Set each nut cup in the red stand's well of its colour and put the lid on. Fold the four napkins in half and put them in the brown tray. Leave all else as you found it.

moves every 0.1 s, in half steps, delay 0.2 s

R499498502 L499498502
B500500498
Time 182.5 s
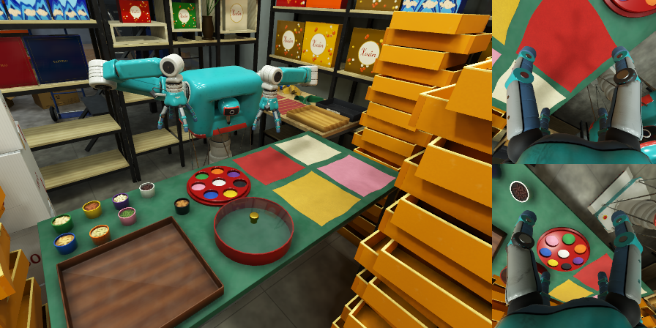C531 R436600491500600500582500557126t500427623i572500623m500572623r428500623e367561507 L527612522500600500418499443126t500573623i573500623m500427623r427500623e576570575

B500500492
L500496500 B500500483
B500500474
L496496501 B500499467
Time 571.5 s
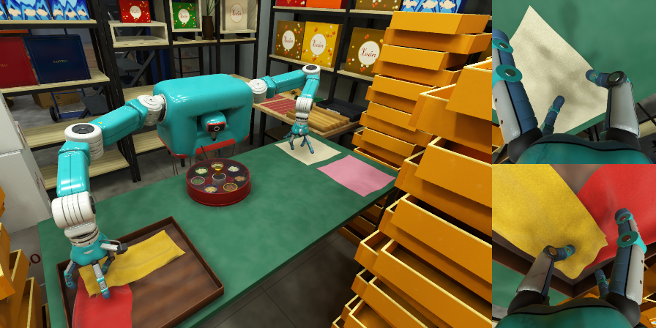C531 R407652362500600500418500443055t500493623i576500621m500562623r424500622e381592429 L570649543500600500418500442050t500532623i596500608m500468623r407500611e590578611

R518446511500504500500
R530454518502508501500
R542466523502512499500
R550476527500516500500
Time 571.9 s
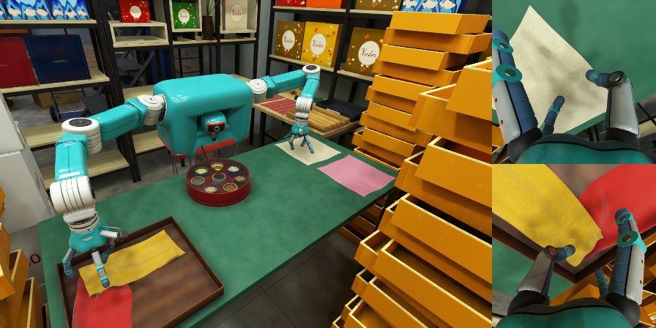C531 R409642363500600500417500444055t500493623i576500621m500562623r425500622e381587430 L570649543500600500418500442050t500532623i596500608m500468623r407500611e590578611

R553480530500518500500
R555482529500516500500
R555482529500516500500e515486495
R554482528500518500500
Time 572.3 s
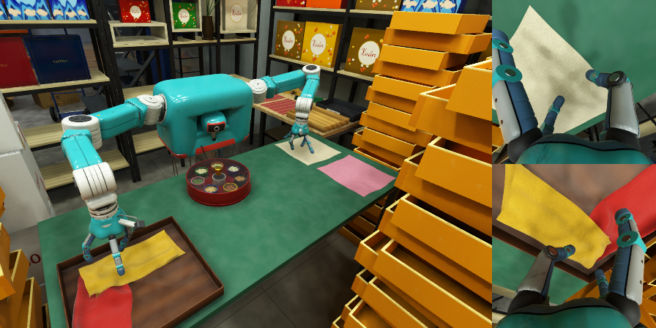C531 R420637368500600500411500454055t500493623i576500621m500562623r425500622e381585430 L570649543500600500418500442050t500532623i596500608m500468623r407500611e590578611

R554480528500518500500
R552482528500516500500
R545484526500514500500
R535486521502512499500
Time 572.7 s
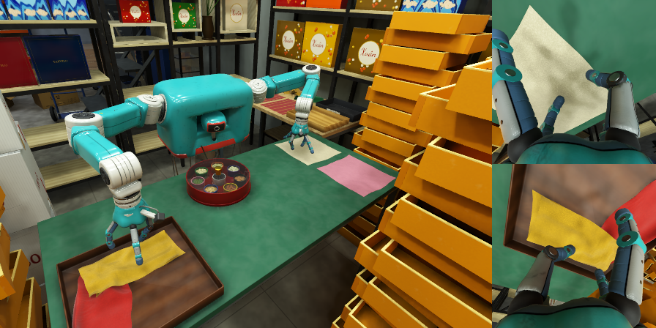C531 R432633374499600500406499466055t500493623i576500621m500562623r425500622e385582429 L570649543500600500418500442050t500532623i596500608m500468623r407500611e590577611

R525490513501508498500
R517494507499504498500
R507496504500502500500
hold
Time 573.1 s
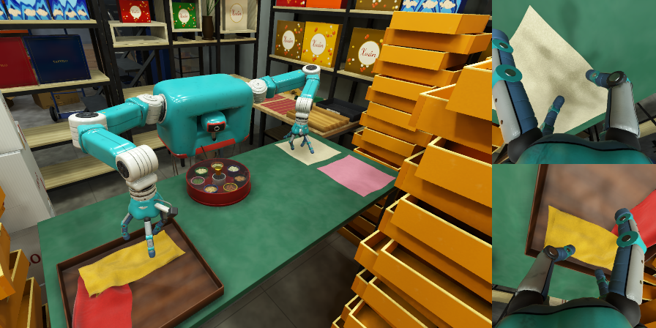C531 R439632378500600500404500473055t500493623i576500621m500562623r425500622e388581428 L570649543500600500418500442050t500532623i596500608m500468623r407500611e590578611

R499496502
hold
Rt500490502i520500487m500496500r479500487
R509496508500504500500t500475500m500488500
R520496517500508500500 L498500501
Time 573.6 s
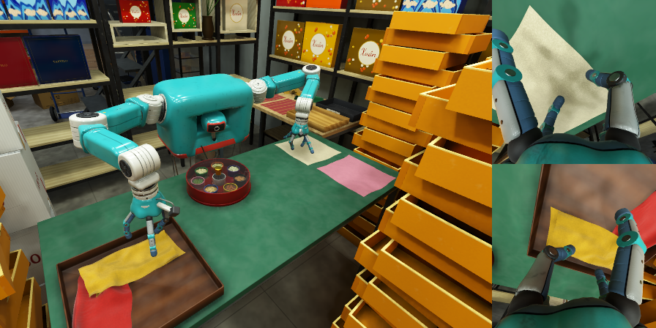C531 R440631378500600500403500474055t500493623i577500621m500562623r424500621e388581428 L570649543500600500418500442050t500532623i596500608m500468623r407500611e590578611

R534496529500512500500m500488500 L498502499
R544494537500516500500m500488500 L496504499
R553494543500520500500m500488500 L496504499
R556494546500522500500m500488500 L496504499501500498500
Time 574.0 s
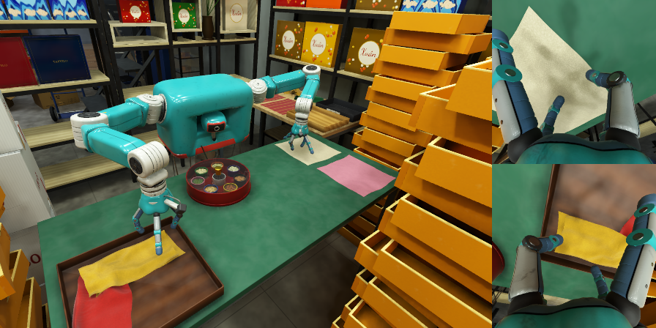C531 R446631382500600500402500481066t500469623i595500609m500549623r404500609e389581428 L570650543500600500418500442050t500532623i596500608m500468623r407500611e590578611

R556494546500522500500 L496504499
R556494546500520500500t500507498i499500501m500490498r501500501 L496504499
R556494546500520500500t500500501i501500500m500497500r500500499 L496506499
R556494548500520500500t500505499i500500501m500491498r501500500 L495506497
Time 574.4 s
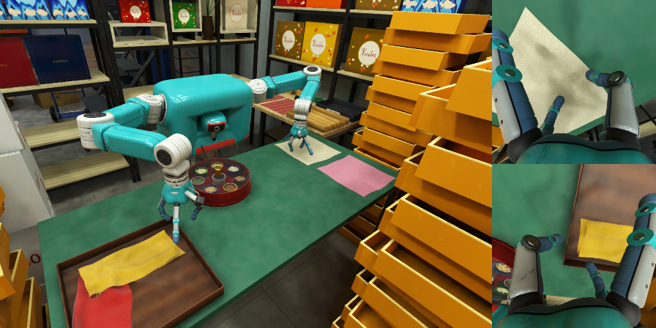C531 R458630392500600500400500497054t500469623i596500609m500536623r404500609e394581427 L569651542501600501418501442050t500532623i596500608m500468623r407500611e591579609

R556494546500522500500t500496501i501500500m500499501r499500499 L497506497
R556494546500522500500 L498504499
R556494546500522500500e540488502 L496504501501500498500
R554494546500520500500t500499500e542488500 L496506501e503502495
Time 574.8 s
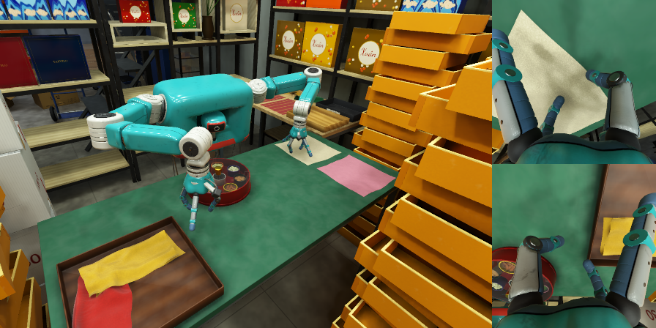C531 R470630401500600500401500513046t500471623i596500608m500530623r404500608e402581427 L569653542501600501418501442050t500532623i596500608m500468623r407500611e591580608

R554494548500520500500 L498506501
R554496548499522498500 L500504500
R553500551500522500500 L499506502
R551500551500522500500 L498506501
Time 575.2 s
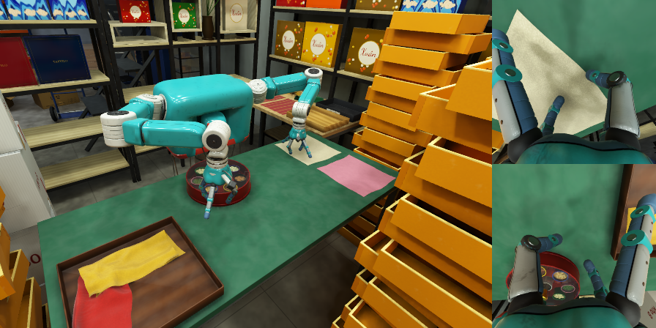C531 R483629411500600500404500528049t500469623i595500609m500532623r404500608e411579427 L568655541502600501418502442050t500532623i596500608m500468623r407500611e592581606

R549500552500524500500 L498506501
R547502553499524498500 L500504500
R549502552500524500500 L501504502
R549502552500524500500 L499504502
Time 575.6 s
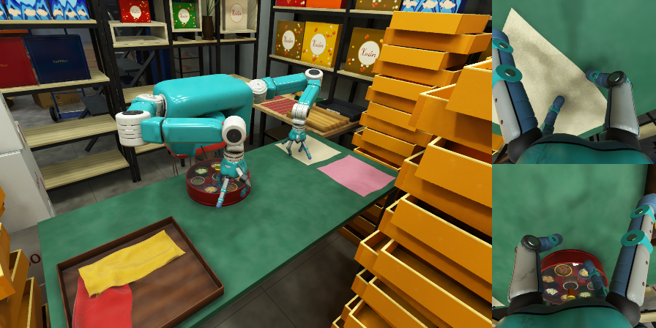C531 R494630422500600500410500544049t500469623i595500609m500532623r404500608e421579429 L568657542502600501418502442050t500532623i596500608m500468623r407500611e592582606

R550500554500522500500 L499502502
R547502553500522500500 L498502501
R540502544500520500500
R534500536499516498500 L501502502
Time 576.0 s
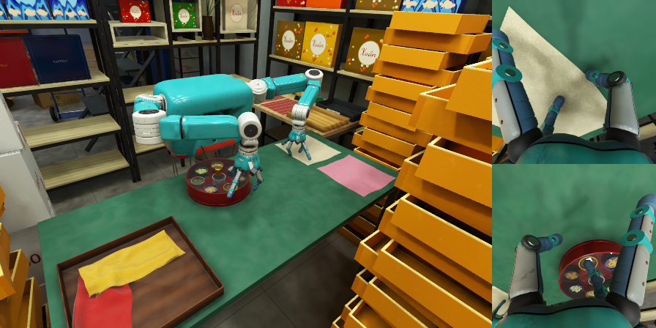C531 R505631434500600500419500559049t500469623i595500609m500532623r404500608e432579432 L568658542502600501418502442050t500532623i596500608m500468623r407500611e592582606

R523498527499510498500 L501502502
R513498517500506500500 L501502502500500500500
R507498508500504500500
hold
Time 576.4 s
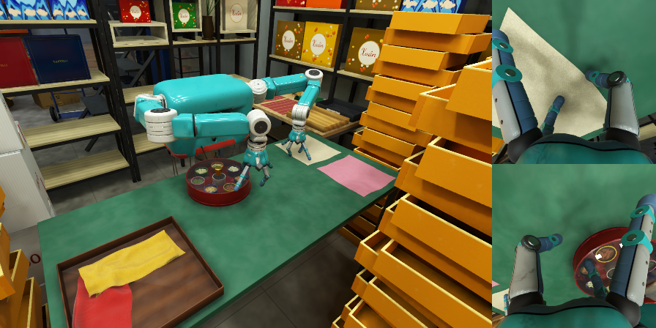C531 R511631440500600500426500567049t500469623i595500609m500532623r404500608e439579435 L568658541502600501418502443049t500531623i596500608m500468623r407500611e592583606

Lt500502500
L501502502
Lt500497501m500504500r497500497
L503502503t500497501m500505500
L506504507t500496500
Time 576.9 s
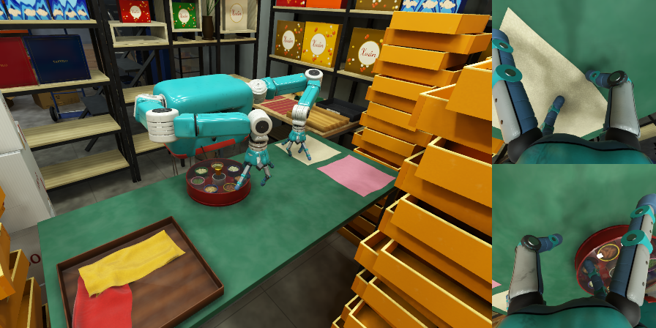C531 R512631441500600500427500568049t500469623i595500609m500532623r404500608e440579435 L568658541502600500418502443049t500531622i596500608m500469623r407500611e592583606

L509504508t500495500m500505500
L511504509m500505500
L511504509m500505500
L511506509t500492499m500505500
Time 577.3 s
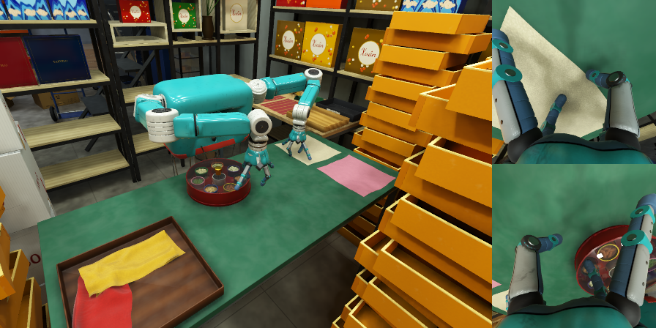C531 R512631441500600500427500568049t500469623i595500609m500532623r404500608e440579435 L569658542501600500418501443045t500532624i596500608m500474623r407500611e592582607

L509506510m500505500
L511506509t500492499m500505500
Lt500492499m500505500
L509506508m500505500
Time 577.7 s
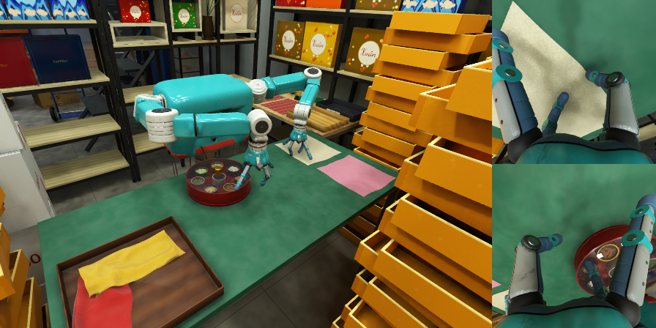C531 R512631441500600500427500568049t500469623i595500609m500532623r404500608e440579435 L570658543501600500418500443038t500532624i596500608m500480623r407500611e591581609

L509506508t500491499m500505500
Lm500505500
Lt500491499m500505500
Lt500490498m500505500
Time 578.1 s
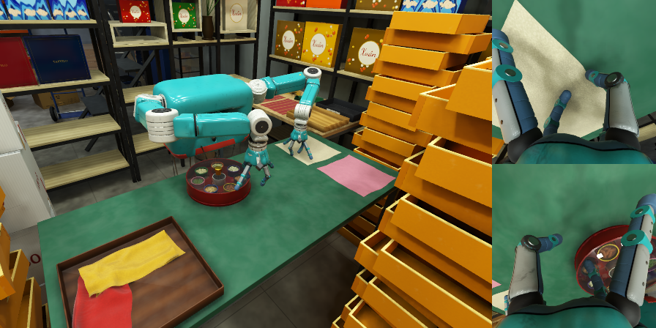C531 R512631441500600500427500568049t500469623i595500609m500532623r404500608e440579435 L570658543501600499418500443032t500531625i596500608m500485623r407500611e591581609

L509506508t500490498m500506500
Lt500490498m500506499
Lt500491499m500506500
Lm500506501
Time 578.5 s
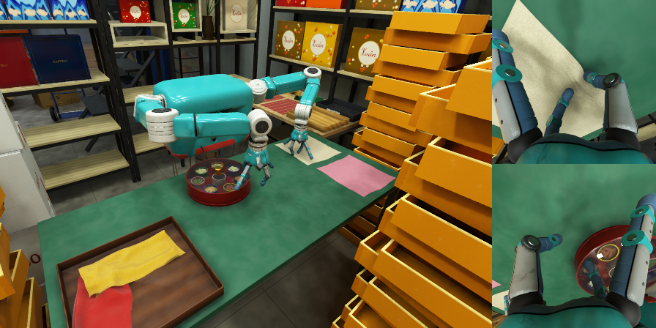C531 R512631441500600500427500568049t500469623i595500609m500532623r404500608e440579435 L571658543501600500418500443022t500527624i596500608m500491624r407500611e591581609

L504506505t500492499m500506502
Lt500491498m500507500
Lt500493499m500501500
Lt500494500m500498500
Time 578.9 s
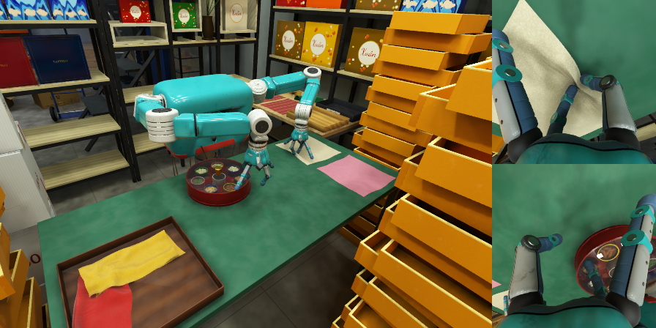C531 R512631441500600500427500568049t500469623i595500609m500532623r404500608e440579435 L572657544502600500418502442007t500520624i596500608m500499624r407500611e591581610

Lt500495500
Lt500494500
R500498500 Lt500494500
Lt500498499m500501500
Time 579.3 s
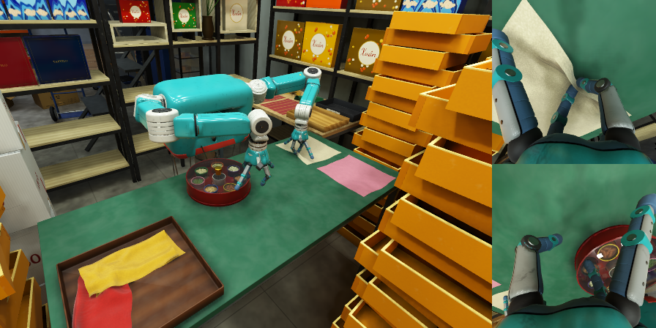C531 R512631441500600500427500568049t500469623i595500609m500532623r404500608e440579435 L572658544502600501418502442001t500514624i596500608m500500624r407500611e591581609

L499504502t500488493i498500502m500518491r498500498
Lt500478485i495500504m500533477r501500500
L499502502t500471478i495500504m500541464r503500502
Li495500504r504500503
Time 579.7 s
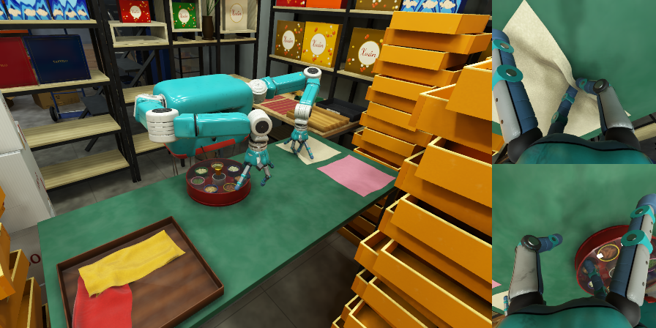C531 R512631441500600500427500568049t500469623i595500609m500532623r404500608e440579435 L572657544502600501418502442000t500513624i596500609m500500625r408500612e591581609

Li495500504r503500502
L499502502i495500504m500538463
Li494500504r501500500
Li494500504
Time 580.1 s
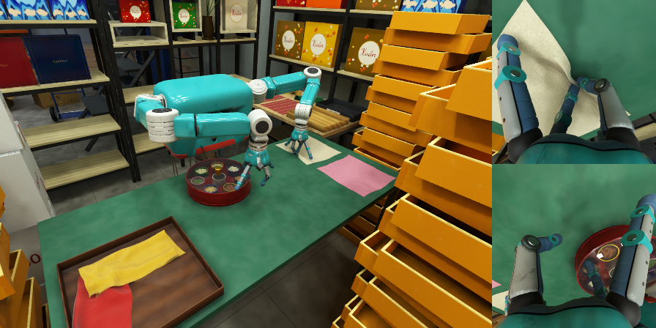C531 R512631441500600500427500568049t500469623i595500609m500532623r404500608e440579435 L572657544502600501418502442000t500515625i589500614m500503624r415500618e591581610

Li494500504
Li494500503
Li496500502
hold
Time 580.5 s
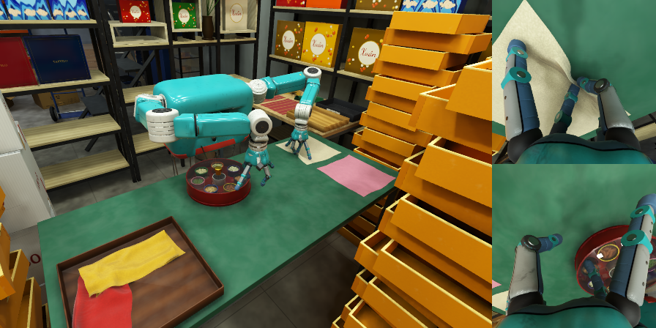C531 R512631441500600500427500568049t500469623i595500609m500532623r404500608e440579435 L572657544502600501418502442000t500515625i583500619m500503624r419500620e591581610

Li497500501
hold
Li497500501
Li498500501
L498500501
L496494499501500502500
L490490495499500502500
L484484488499500502500
